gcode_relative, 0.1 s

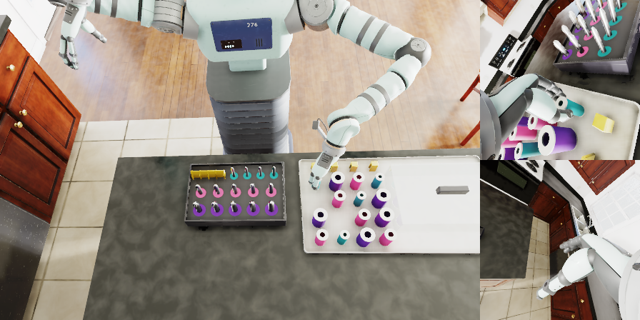R 327 -357 466, 0 0 -100, 83 -56 0, 81, tips 13 -10 103, 18 89 104, 3 90 105. L 496 218 66, 0 0 -100, -86 51 0, 23, tips 13 -21 105, 18 -57 106, 4 -57 105. Base. Camera 952 82 1046, -47 -9 -88, -2 100 -10

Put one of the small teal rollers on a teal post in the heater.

T2 G91 G1 X0.0 Y0.0 Z0.0 A0.0 B0.0 C0.0 S5.7
T2 M100 (thumb) 0.4 -3.5 -1.0
T2 M100 (index) 0.0 2.4 -0.6
T2 M100 (middle) 0.0 1.4 -0.2
